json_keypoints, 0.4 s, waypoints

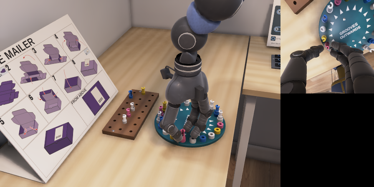R 607 -50 43, 1 -1 -100, -57 -82 0, 20, tips 0 -22 176, 15 21 178, -15 20 178. Base. Camera 477 541 538, 33 -78 -53, -93 -36 -5
{"arm": {"points": [606.1, -48.8, 163.0, 618.6, -33.5, 42.9, 595.6, -66.7, 43.1], "thumb": [0.0, -22.3, 176.2], "index": [15.2, 21.2, 178.2], "middle": [-15.2, 20.2, 177.6]}, "base": [0.0, 0.0, 0.000]}

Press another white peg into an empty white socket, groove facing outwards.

{"arm": {"points": [607.5, -47.9, 180.4, 620.0, -33.2, 60.2, 596.7, -66.2, 60.6], "thumb": [0.0, -22.2, 176.2], "index": [15.2, 21.3, 177.5], "middle": [-15.2, 21.2, 178.6]}, "base": [-0.1, 0.0, 0.000]}
